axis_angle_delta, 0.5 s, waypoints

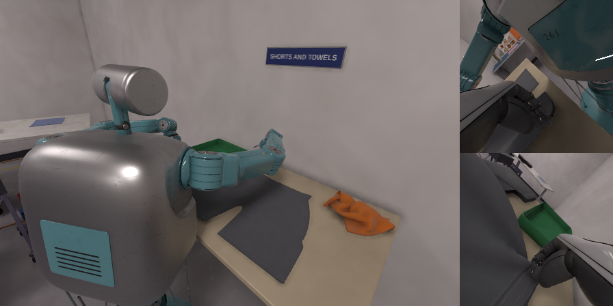R 649 -327 880, 1 0 -100, 56 83 0, 0, tips 16 43 123, 21 59 126, 4 55 124. L 334 -39 962, 0 0 -100, 57 82 0, 0, tips 16 -43 123, 24 -57 125, 4 -57 125. Base. Camera -391 -396 1438, 89 17 -42, 20 -98 2

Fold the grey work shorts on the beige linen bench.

right position: -0.3 -0.6 1.4; rotation: 0.04 0.44 0.90 0.1; thumb: 0.2 2.4 -1.2; index: -0.1 -2.1 -0.9; middle: 0.1 -0.6 -0.3
left position: -2.0 -3.1 3.8; rotation: 0.13 0.03 -0.99 0.5; thumb: 0.3 -2.3 -1.1; index: -0.5 1.6 -0.7; middle: 0.0 0.9 -0.4
base: 0.0 0.0 0.0
